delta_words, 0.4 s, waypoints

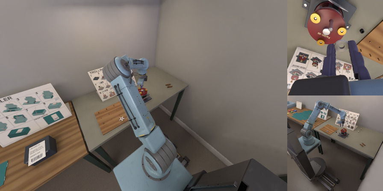R -14 525 665, 0 100 -1, -20 -1 -98, 21. Base. Camera 1512, 0 70 71, 100 0 0

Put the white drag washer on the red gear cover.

R right 17 down 18 away 13 ccw 1 close 8 B500500500
